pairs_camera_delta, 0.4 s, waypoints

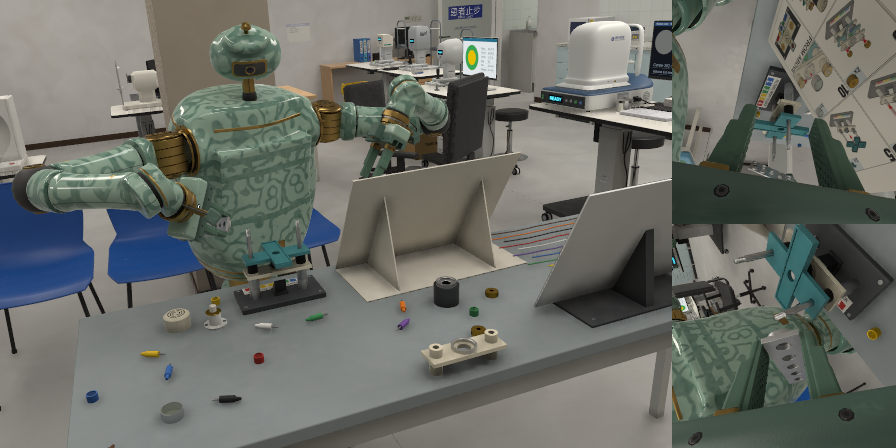R -226 -1 1171, 41 26 87, -18 96 -21, 29. L 84 -120 1411, -40 91 -4, 46 16 -87, 47. Base. Camera 603, -7 -94 -34

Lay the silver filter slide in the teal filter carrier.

R: position x=+30 y=-114 z=+28 rotation rx=-6.2 ry=+5.1 rz=-44.0 grip=-10 | L: position x=-99 y=-8 z=-78 rotation rx=+0.2 ry=-20.4 rz=+14.9 | base forward=+0 left=+0 turn_left=+0.0
